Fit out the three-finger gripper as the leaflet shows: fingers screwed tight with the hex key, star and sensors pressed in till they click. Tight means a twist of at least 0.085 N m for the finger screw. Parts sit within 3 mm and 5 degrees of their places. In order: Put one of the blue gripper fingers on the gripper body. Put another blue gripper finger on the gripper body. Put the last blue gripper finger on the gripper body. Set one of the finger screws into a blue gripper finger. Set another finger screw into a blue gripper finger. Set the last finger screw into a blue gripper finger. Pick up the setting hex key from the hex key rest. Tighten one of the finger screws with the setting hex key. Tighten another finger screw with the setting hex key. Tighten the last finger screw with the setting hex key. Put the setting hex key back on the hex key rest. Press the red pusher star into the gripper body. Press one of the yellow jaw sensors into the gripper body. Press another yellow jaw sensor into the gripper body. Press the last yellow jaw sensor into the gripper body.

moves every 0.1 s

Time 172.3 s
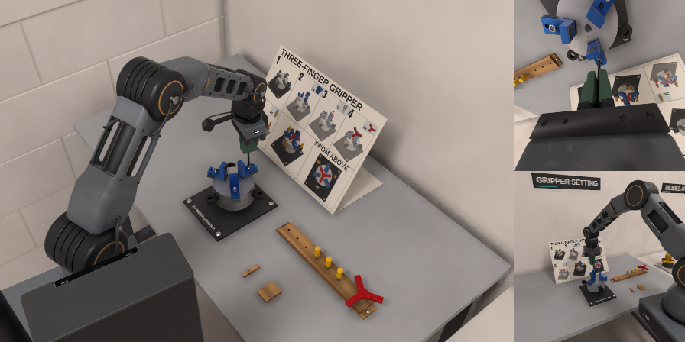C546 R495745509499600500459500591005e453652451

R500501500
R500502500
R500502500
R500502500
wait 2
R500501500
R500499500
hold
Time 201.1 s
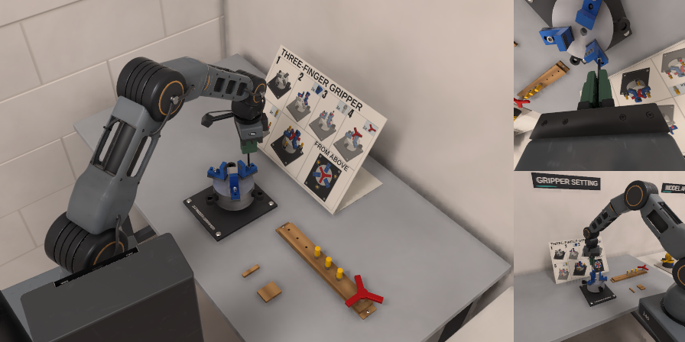C546 R495746509500600499477501597005e453652451

hold
R500501500500524500500
R500501500500549500500
R500501500500558500500
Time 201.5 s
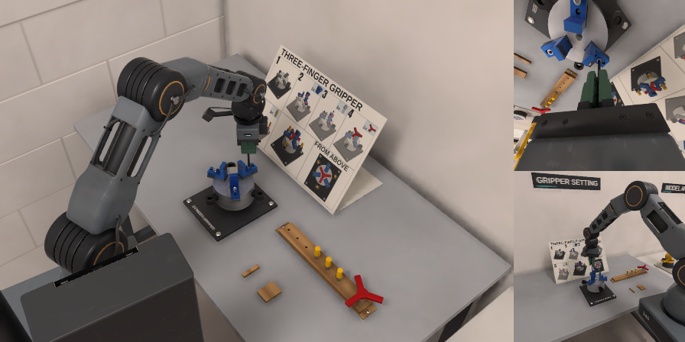C546 R495746509500600499512501599005e453652451

R500501500500560500500
R500501500500560500500
R500501500500559500500
R500501500500559500500
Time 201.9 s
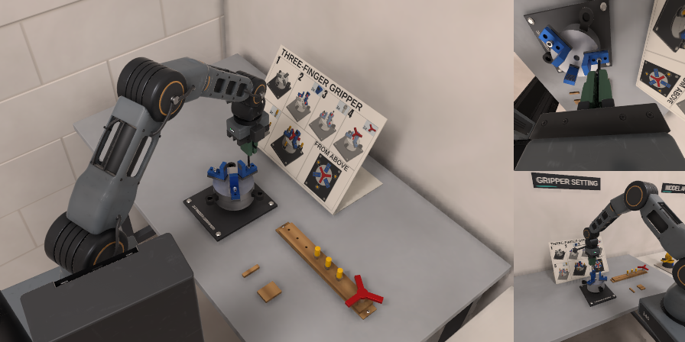C546 R495746509500600499578501563005e453652451

R500501500500559500500
R500501500500559500500
R500501500500560500500
R500501500500560500500
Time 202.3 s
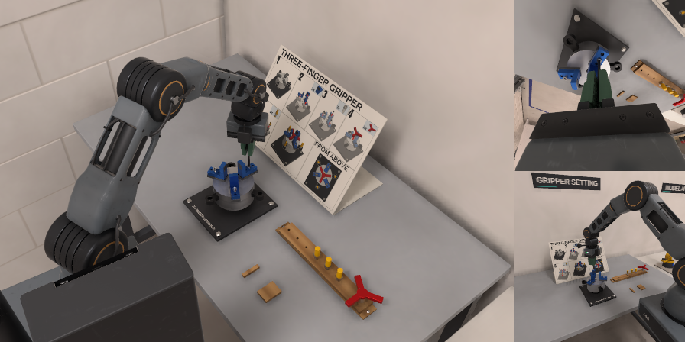C546 R495746509500600499595500468005e453652451

R500501500500559500500
R500501500500559500500
R500500500500560500500
R500500500500560500500
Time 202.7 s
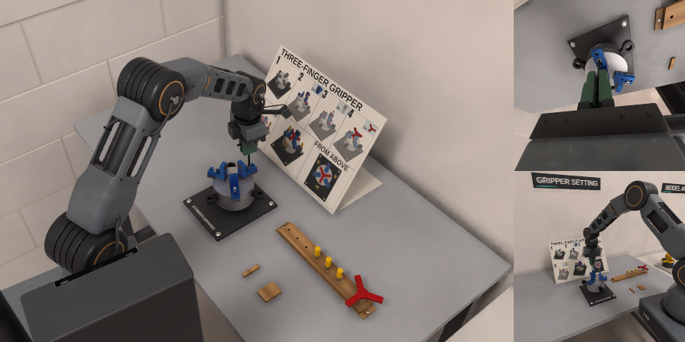C546 R495746509500600499536499407005e453652451

R500500500500560500500
R500500500500559500500
R500500500500558500500
R500500500500558500500
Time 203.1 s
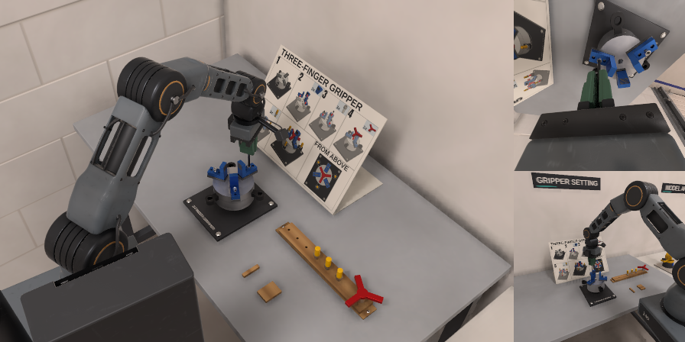C546 R495747509499600499449499414005e453652451

R500500500500559500500
R500500500500559500500
R500500500500558500500
R500500500500558500500
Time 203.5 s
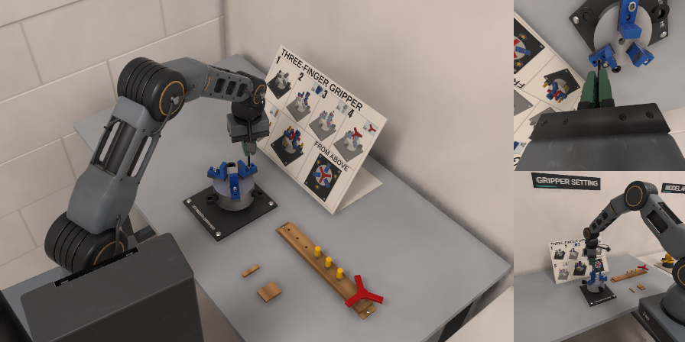C546 R495747509499600500401499484005e453652451

R500500499500555500500
R500498499500535500500
R500496500500509500500
R500496500499477500500
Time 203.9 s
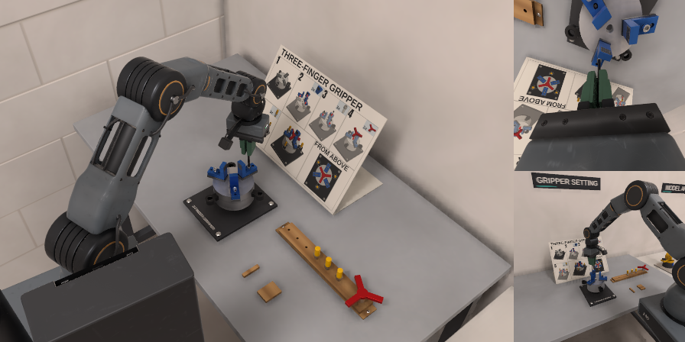C546 R495746509499600500406499534005e453652451

R500498500500453500500
R500500500500443500500
R500500500500442500500
R500500500500442500500
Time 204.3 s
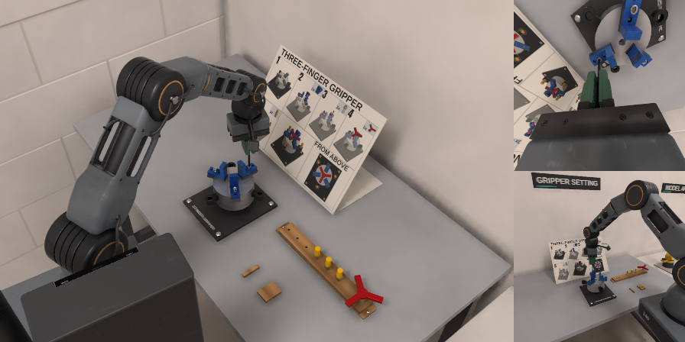C546 R495745509499600499409499458005e453652451

R500500500500442500500
R500500500500441500500
R500500500500441500500
R500500500500441500500
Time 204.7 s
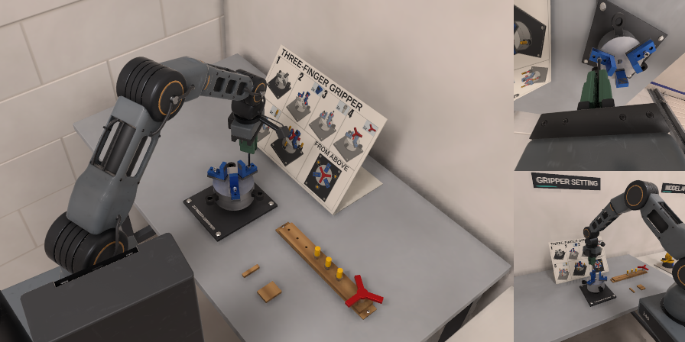C546 R495745509499600499464499407005e453652451

R500500500500441500500
R500500500500441500500
R500500500500441500500
R500500500500441500500
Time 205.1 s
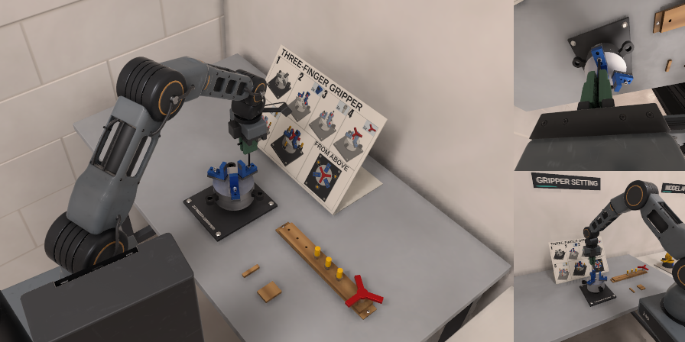C546 R495746509500600499559500419005e453652451

R500500500500441500500
R500500500500441500500
R500500500500441500500
R500500500500441500500
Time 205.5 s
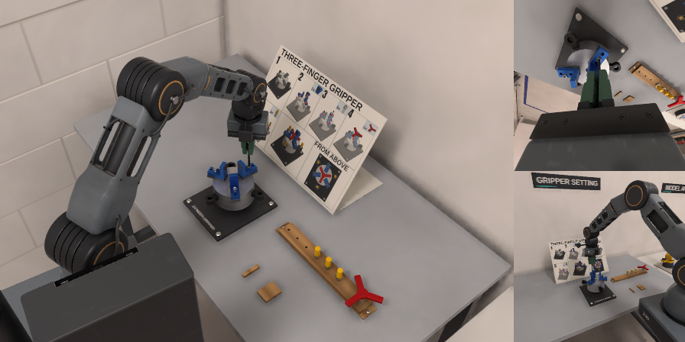C546 R495746509499600499600501495005e453652451

R500499500500442500500
R500499500500441500500
R500500500501441500500
R500500500501441500500
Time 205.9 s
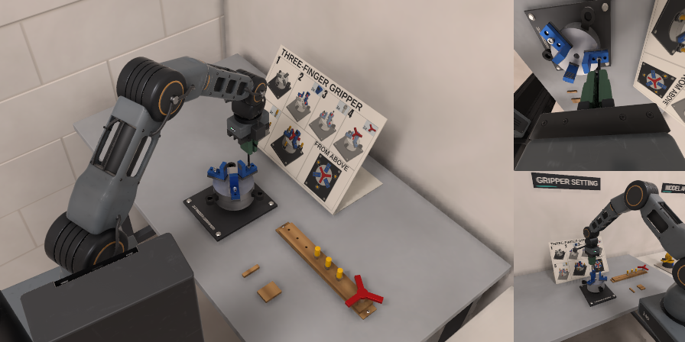C546 R495745509499600499575501566005e453652451

R500500499500441500500
R500500500500441499500
R499500500500445500500
R499502500500466500500
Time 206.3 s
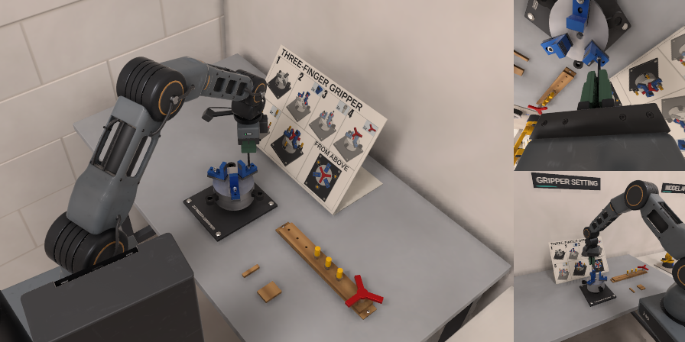C546 R495745509499600499488501599005e453652451

R500505500
R500504500500498500500
hold
hold
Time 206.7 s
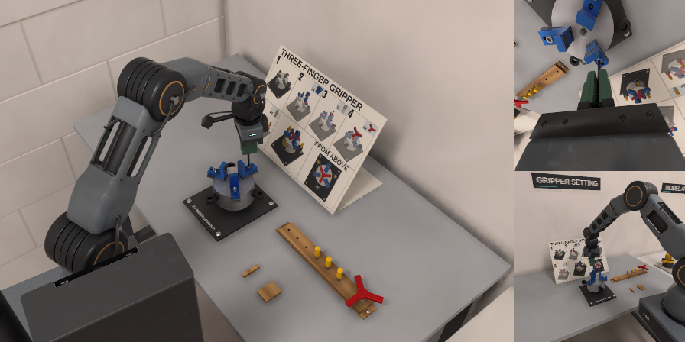C546 R495747509500600500476500597005e453652451

R500501500500521500500
R500501500500541500500
R500501500500548500500
R500501500500549500500
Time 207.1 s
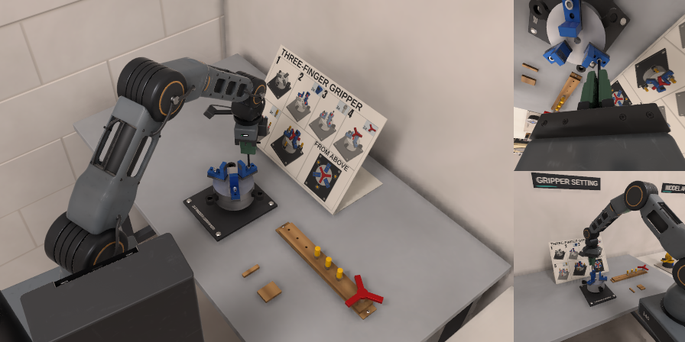C546 R495747509500600500523500597005e453652451

R500501500500549501500
R500501500500549501500
R500501500500549500500
R499501500500549500500
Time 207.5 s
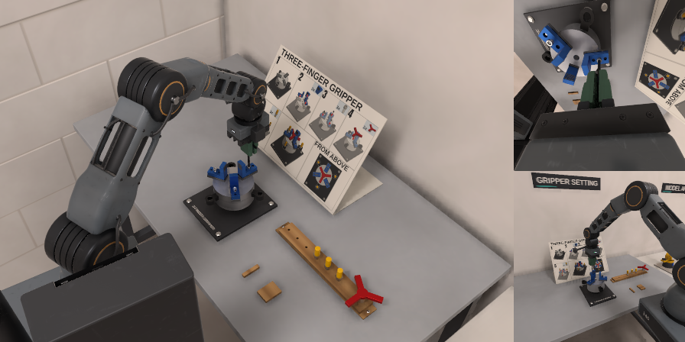C546 R495747509499600500582501557005e453652451

R500501500500549500500
R500501500500547501500
R500501500500540500500
R500501500500532500500
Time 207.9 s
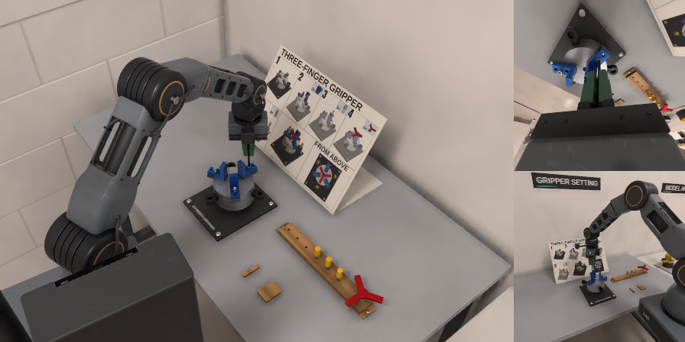C546 R495747509500600500600500494005e453652451

R500501501500527500500
R500501501500527501500
R500501500500527500500
R500501500500525500500
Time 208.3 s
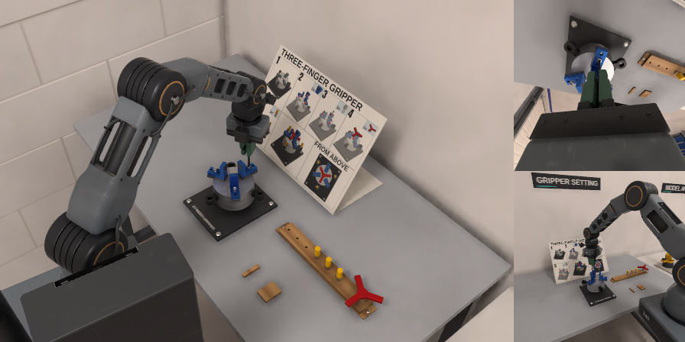C546 R495747509499600499592500460005e453652451

R500501500500516500500
hold
hold
R500501500500509500500
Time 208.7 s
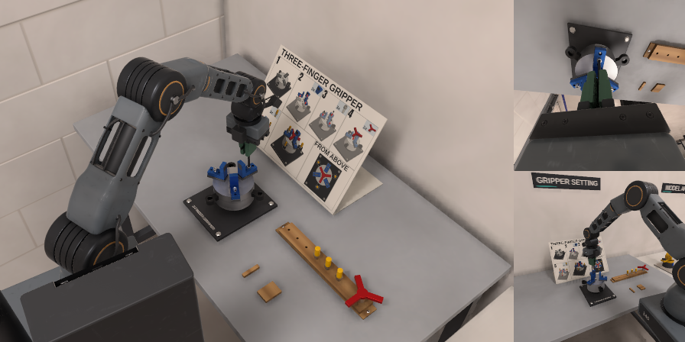C546 R495747509500600500583500444005e453652451

R500501500500515500500
R500501500500512500500
hold
hold
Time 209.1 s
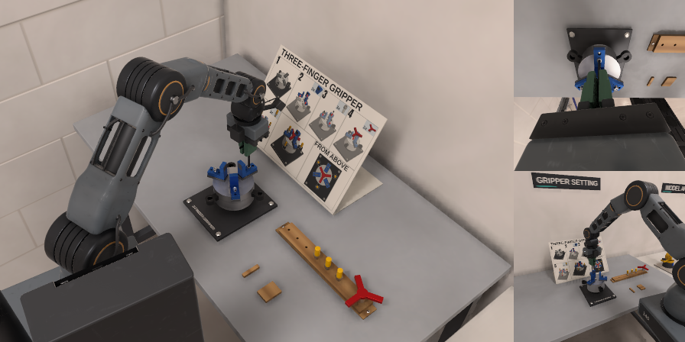C546 R495747509500600500574500432005e453652451

R501501500500497500500
R501499500500494500500
R501488501500495500500
R500476501500496500500
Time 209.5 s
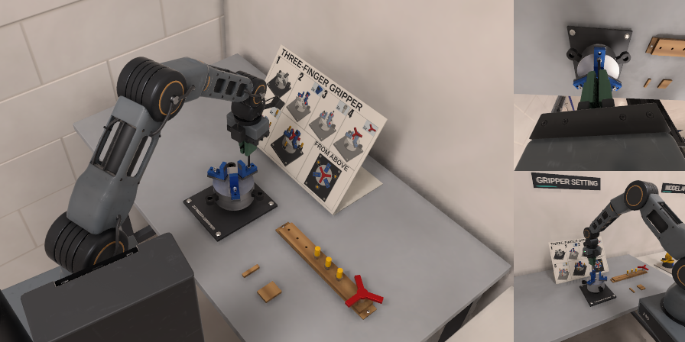C546 R495746509499600500577500437005e453652450

R495471499500490500500
R491473499500480500500
R490483499500467500500
R490492499499457500500
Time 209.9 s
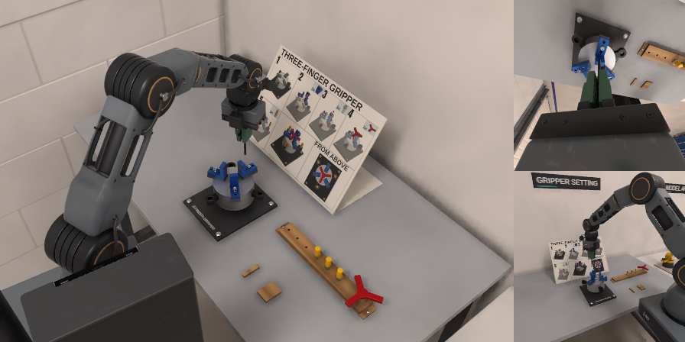C546 R493735509500600500590500455005e449647447

R489498499500453500500
R488500499500452500500
R488500498500452500500
R488500498500452500500
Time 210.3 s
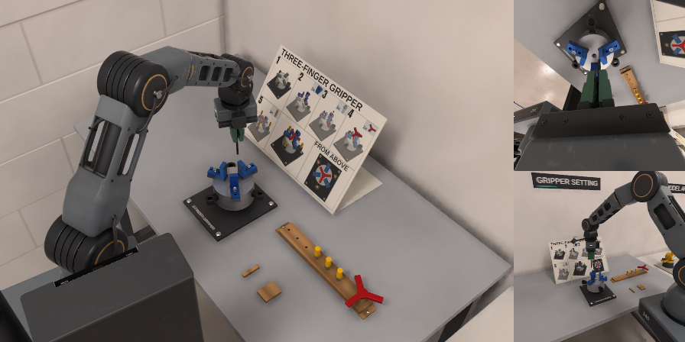C546 R488734508499600500597501524005e446645446

R487501499500452500500
R487501498500452500500
R487501498500452500500
R487501498500452500500
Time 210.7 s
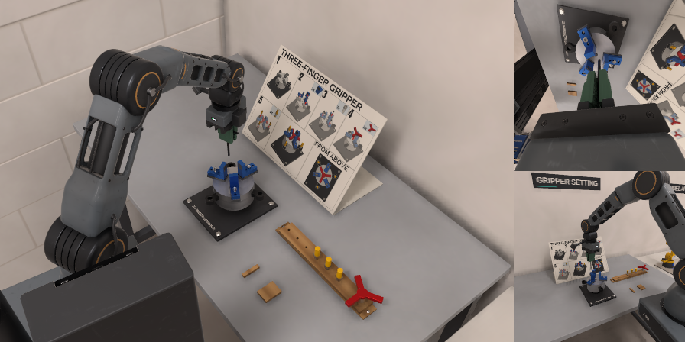C546 R481734508499600499549501587005e444643444

R488501499500452500500
R488501499500452500500
R489503498500453500500
R490505498500454500500
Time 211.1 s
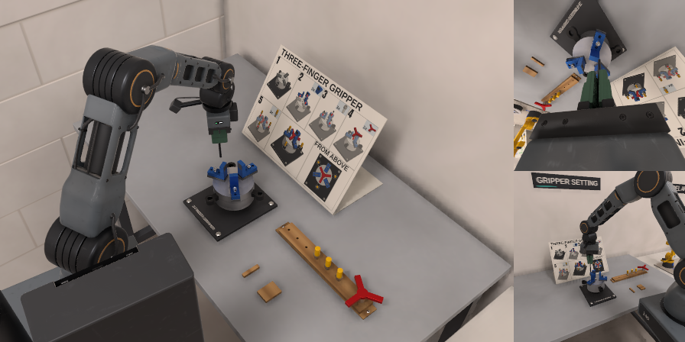C546 R476735507500600499479501598005e441642444

R491508499500462500500
R492511499500473500500
R494517499500486500500
R496520499500495500500
